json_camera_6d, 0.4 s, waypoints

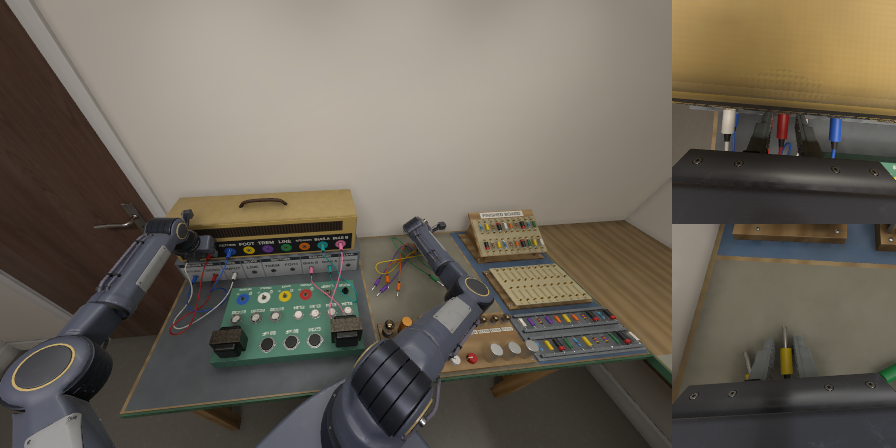R 429 122 990, 59 48 65, 27 63 -72, 23. L -441 104 778, -4 39 92, 100 -6 7, 28. Base. Head -40 41. Camera 760, 0 -75 -66
{"right": {"position": [0.429, 0.122, 0.990], "rotation": [0.758, -0.606, -0.242, 0.275, 0.633, -0.724], "gripper": 0.023}, "left": {"position": [-0.441, 0.104, 0.778], "rotation": [-0.084, -0.919, 0.386, 0.996, -0.061, 0.071], "gripper": 0.028}, "base": [0.000, 0.000, 0.000], "head": [-0.698, 0.715]}

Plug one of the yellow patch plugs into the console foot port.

{"right": {"position": [0.413, 0.126, 0.987], "rotation": [0.758, -0.606, -0.242, 0.275, 0.633, -0.724], "gripper": 0.023}, "left": {"position": [-0.441, 0.103, 0.780], "rotation": [-0.085, -0.922, 0.378, 0.996, -0.062, 0.071], "gripper": 0.028}, "base": [0.000, 0.000, 0.000], "head": [-0.697, 0.715]}
